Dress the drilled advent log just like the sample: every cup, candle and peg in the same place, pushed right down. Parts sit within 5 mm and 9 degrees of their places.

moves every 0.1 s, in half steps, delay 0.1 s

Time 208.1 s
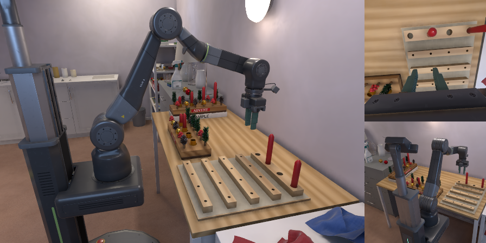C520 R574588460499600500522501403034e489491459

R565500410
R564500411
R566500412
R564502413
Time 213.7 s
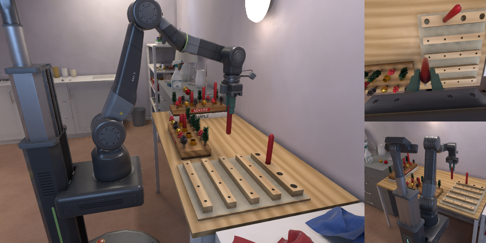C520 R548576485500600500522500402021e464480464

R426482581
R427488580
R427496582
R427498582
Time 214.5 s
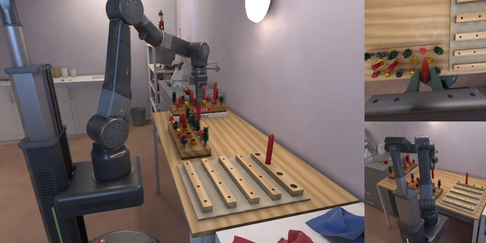C520 R517576520500600499522499402021e451478471

R461566543
R471564530
R479554521
R488540510
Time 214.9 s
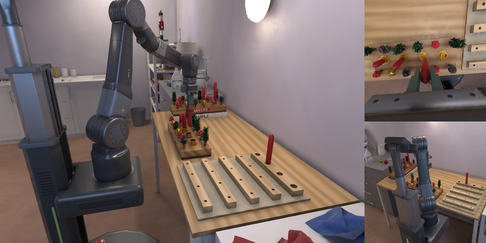C520 R510589530500600500522500402021e453480478

R495528502
R498514499
hold
hold
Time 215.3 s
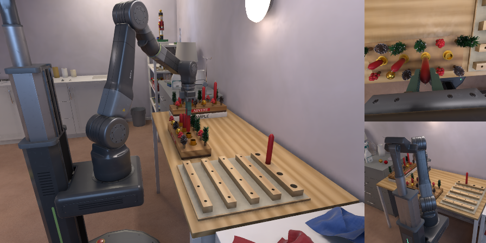C520 R509595531500600500522500402021e454481480

hold
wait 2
R503498495
hold
hold
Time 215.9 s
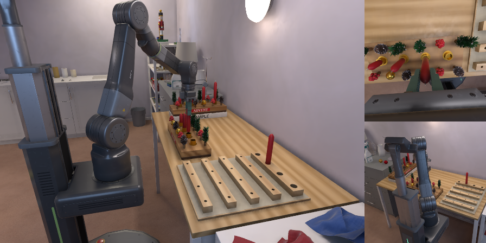C520 R509595530500600500522500402021e454481480

hold
R499506497
R499514497
R498520499
R498522499
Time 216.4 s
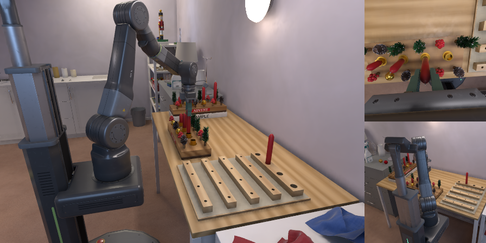C520 R509597530500600500522500402021e455482481

R499522497
R499520497
R499514497
R499510497
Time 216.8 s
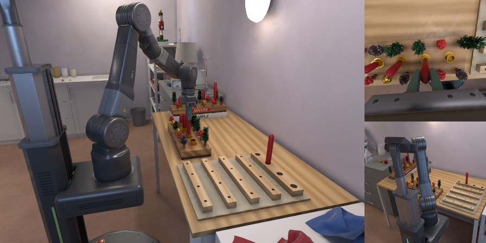C520 R509602530500600500522500402021e456483483

hold
hold
R498500499500500500513
hold
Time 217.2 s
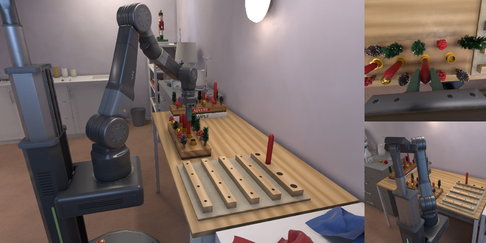C520 R509602530500600500522500402021e457483483

hold
hold
hold
R501498498
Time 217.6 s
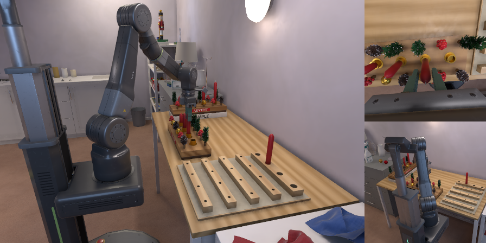C520 R509602530500600500522500402035e457483484

hold
hold
hold
R498484499
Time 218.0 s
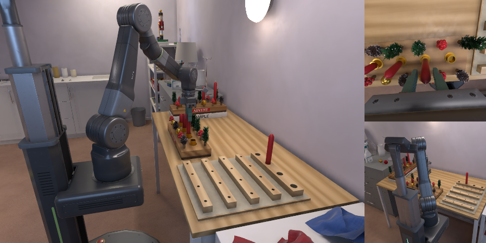C520 R509602530500600500522500402035e457483484

R499468497
R499450497
R502438496
R507428490
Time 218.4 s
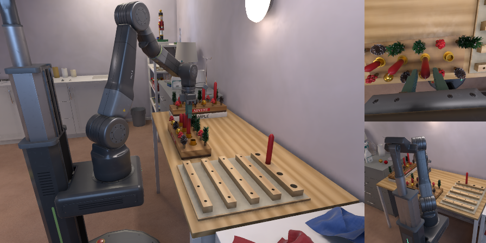C520 R509594530500600500522500402035e453481479

R521426479
R547440461
R568458445
R579480437
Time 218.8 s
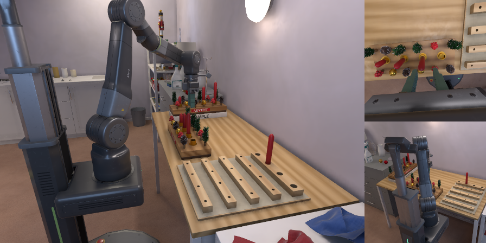C520 R516581525500600500522500402035e453479472

R581494433
R583502432
R583502432
R581500431
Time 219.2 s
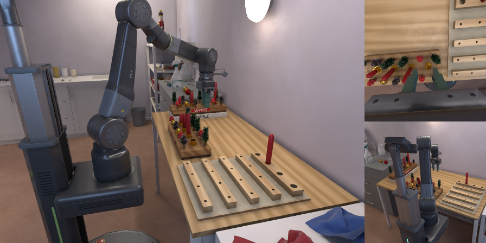C520 R534580511499600500522500403035e462481471

R581500433
R582502434
R582502434
R581500431
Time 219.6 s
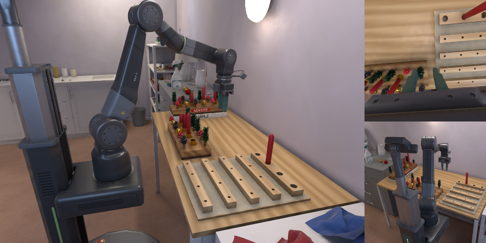C520 R552580496499600500522500403035e473485469

R581500433
R581500433
R581502433
R581502433
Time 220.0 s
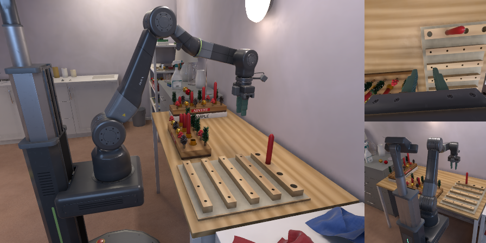C520 R570580482499600500522500403035e486491466

R580502435
R572510440
R563520446
R549530460
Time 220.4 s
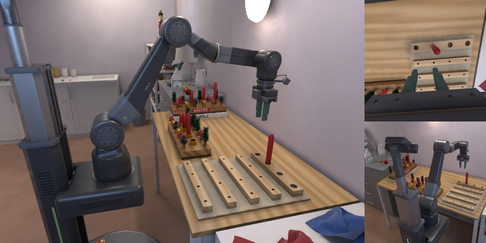C520 R586582469499600500522500403035e499499463

R534536472
R517534484
R505526494
R501512498
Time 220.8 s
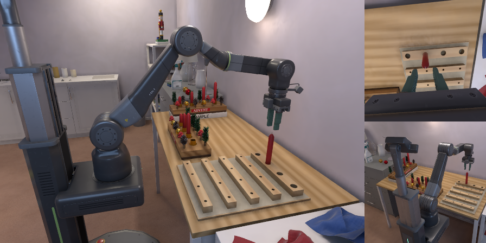C520 R593590463499600500522500403035e505504461

hold
hold
R497498501
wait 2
R497498501
R496498503
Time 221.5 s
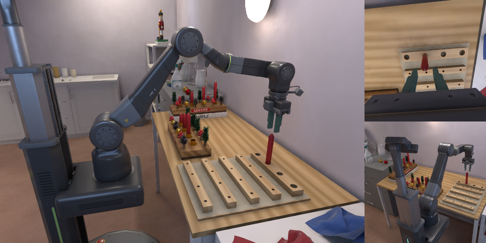C520 R593591463500600500522500402035e505504462

hold
hold
hold
R498510499
R498524499500500500497
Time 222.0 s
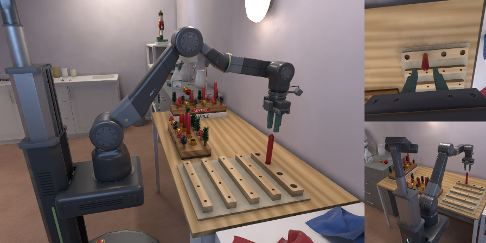C520 R593591464500600500522500403035e505504462

R498536499
R497540501
R497540501
R497536501501500498497
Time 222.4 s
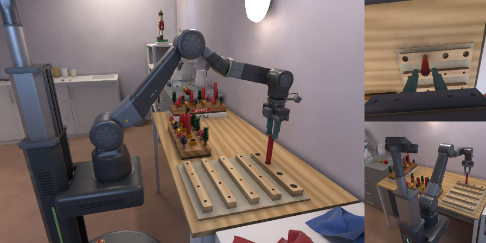C520 R593600464500600500522500403032e507507462

R500528500
R498516499500500500497
R498506499
R498500499500500500497
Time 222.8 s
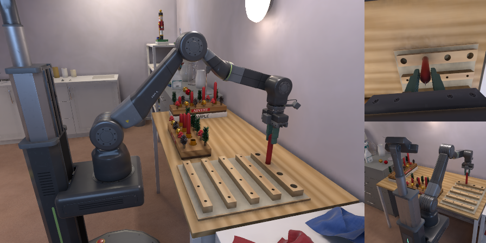C520 R593604464500600500522500402026e508508462

hold
R498498499500500500497
hold
hold
R497484501
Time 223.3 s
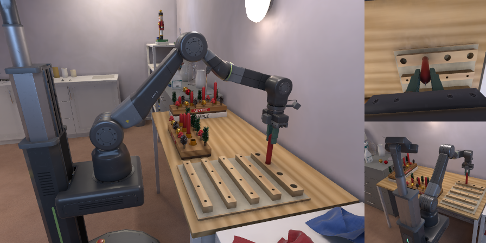C520 R593604464500600500522500403021e508508462

R497468501
R498450499
R496440500
R482432509
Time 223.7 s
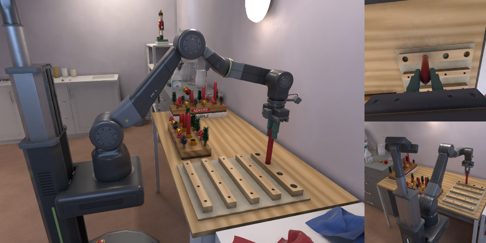C520 R593595464500600500522500402021e506505462

R462432521
R438442534
R422454544
R414460546
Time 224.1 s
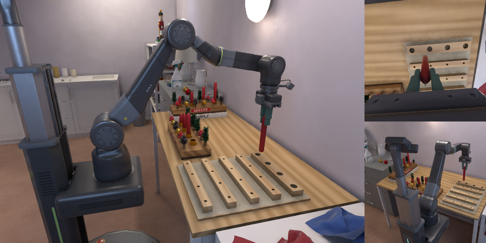C520 R581583470500600500522500402021e494495463

R414462546
R413462548
R413462548
R413462548
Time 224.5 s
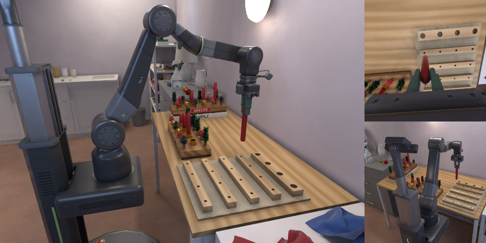C520 R563575481500600500522500403021e477485464

R414462546
R414462546
R414464546
R411470547
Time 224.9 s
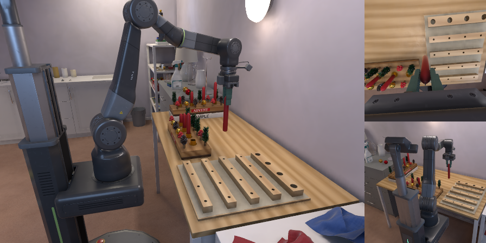C520 R545568491500600500522500402021e462479463

R409478548
R408486550
R410496551
R414518546
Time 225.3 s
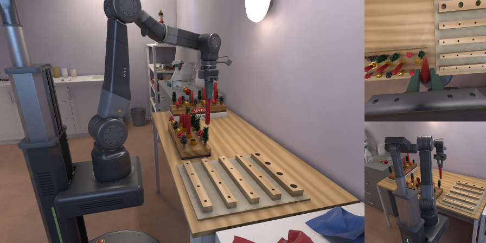C520 R526565502500600500522500402021e448475461

R423538542
R448560528
R473572513
R492570503
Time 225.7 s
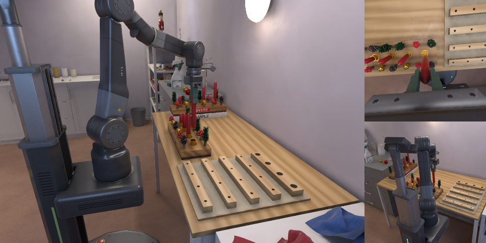C520 R514577508500600500522500402021e446475462

R498558499
R499544497
R499530497
hold
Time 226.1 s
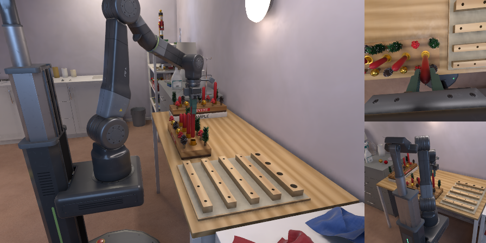C520 R514587508500600500522500402021e450477466

R500502500
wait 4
R499498497
R502498496
hold
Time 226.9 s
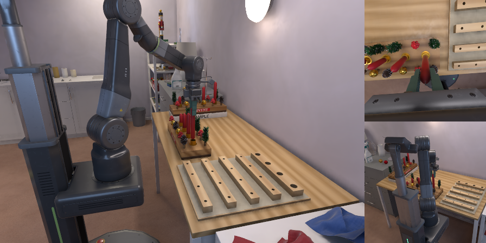C520 R514587508500600500522500403021e450477466

hold
R498500499
hold
R498502499
R498508499
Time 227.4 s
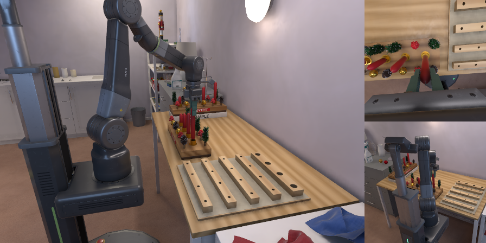C520 R514588508500600500522500402021e450477466

R498516499
R499522497
R499524497
R499522497
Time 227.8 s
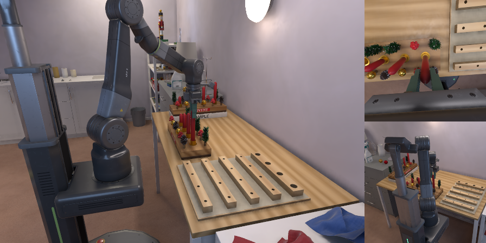C520 R514592508500600500522500403021e452477468

R500516500
R500512500
R498508499
hold
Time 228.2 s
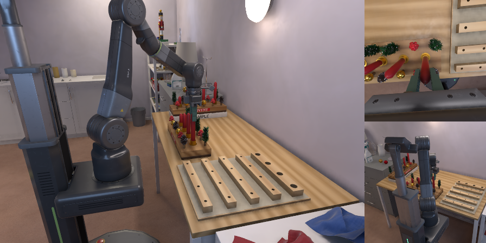C520 R514595508500600500522500403022e453478469

hold
R499502497500500500513
R499500497
hold
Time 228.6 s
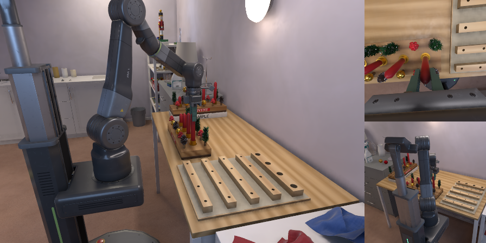C520 R514595508500600500522500403025e453478469

hold
hold
hold
hold
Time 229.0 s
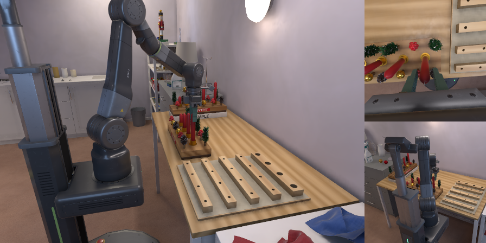C520 R514595508500600500522500403035e453478469

R498484499
R498466499
R498450499
R501438498500500500540
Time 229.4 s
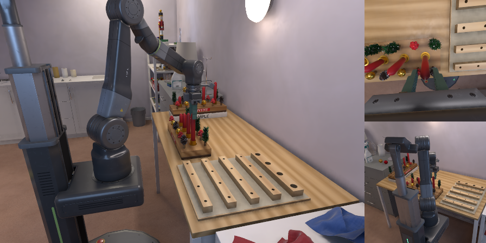C520 R514589508500600500522500403035e450477467

R501424498500500500540
R498412499500500500540
R498402499500500500540
R495398497500500500540
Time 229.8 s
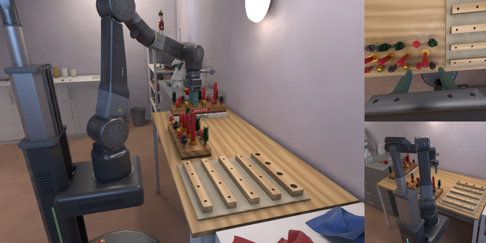C520 R514571508500600500522500403075e444475460

R470408492500500500535
R445428486
R424460482
R420492480
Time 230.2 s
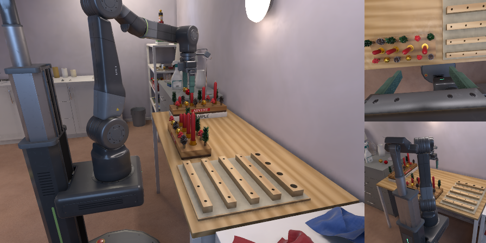C520 R504555506501600500522500402110e434473450

R432516484
R450528488
R470532494
R487526496
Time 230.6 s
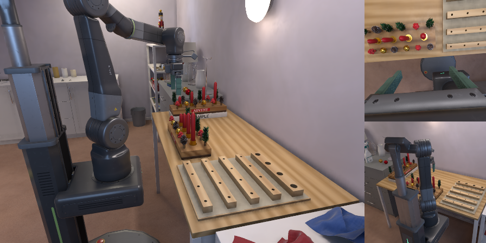C520 R492560503500600500522500403110e428473443

R496514498
hold
R500500500
hold
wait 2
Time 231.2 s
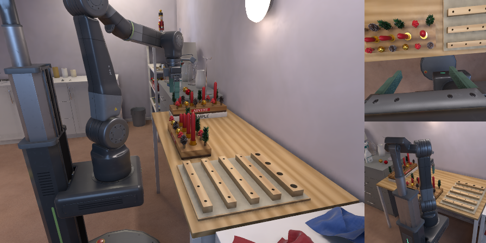C520 R492562503500600500522500403110e428473443

hold
R502500501
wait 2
R501500498
hold
